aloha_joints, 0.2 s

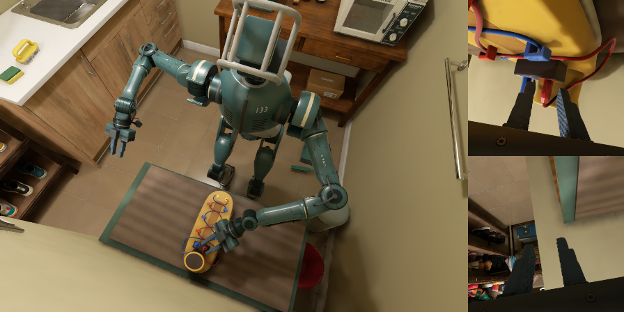R joints 106 113 -109 126 -114 44 -158, 402 -473 174, 74 -2 -67, 2 100 -1, 28. L joints 80 35 -102 94 -151 22 -120, 604 35 107, 66 -57 -49, 65 76 0, 28. Torso joints 376. Base. Camera 636 130 1040, -42 -13 -90, -36 93 3
[1.399, 0.616, -1.783, 1.634, -2.643, 0.384, -2.101, 0.25, 1.850, 1.974, -1.908, 2.197, -1.990, 0.770, -2.762, 0.25, 0.376, 0.000, 0.000, 0.000]

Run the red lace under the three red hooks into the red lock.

[1.401, 0.631, -1.781, 1.655, -2.644, 0.391, -2.100, 0.25, 1.850, 1.974, -1.908, 2.197, -1.991, 0.771, -2.762, 0.25, 0.376, 0.000, 0.000, 0.000]
